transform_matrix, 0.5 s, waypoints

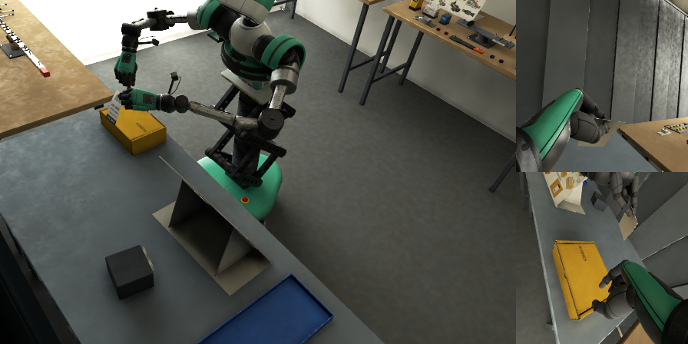R 510 -195 967, -1 1 -100, 76 65 0, 14, tips 15 26 125, 15 67 126, 7 43 75, -10 40 66, -21 39 60. L 649 -27 1070, 37 -82 -43, -78 -2 -62, 0, tips 16 -38 123, 18 -49 125, 6 -45 63, -10 -43 56, -22 -42 51. Base. Camera 1292 1199 2059, -55 -46 -70, -72 68 12
right matrix: -0.646 0.763 -0.008 0.510 0.763 0.646 0.010 -0.195 0.013 0.000 -1.000 0.967; gripper: 0.014; thumb: 0.015 0.026 0.125; index: 0.015 0.067 0.126; middle: 0.007 0.043 0.075; ring: -0.010 0.040 0.066; little: -0.021 0.039 0.060
left matrix: -0.505 -0.780 0.369 0.649 -0.567 -0.022 -0.823 -0.027 0.651 -0.625 -0.432 1.070; gripper: 0.000; thumb: 0.016 -0.038 0.123; index: 0.018 -0.049 0.125; middle: 0.006 -0.045 0.063; ring: -0.010 -0.043 0.056; little: -0.022 -0.042 0.051
base: 0.000 0.000 0.000

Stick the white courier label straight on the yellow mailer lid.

right matrix: -0.702 0.712 -0.005 0.579 0.712 0.702 0.008 -0.225 0.009 0.002 -1.000 0.948; thumb: 0.015 0.026 0.124; index: 0.015 0.067 0.125; little: -0.021 0.039 0.059
left matrix: -0.461 -0.804 0.375 0.575 -0.465 -0.141 -0.874 -0.098 0.756 -0.577 -0.309 1.008; thumb: 0.019 -0.051 0.119; index: 0.020 -0.034 0.118; ring: -0.010 -0.043 0.057; little: -0.021 -0.042 0.051
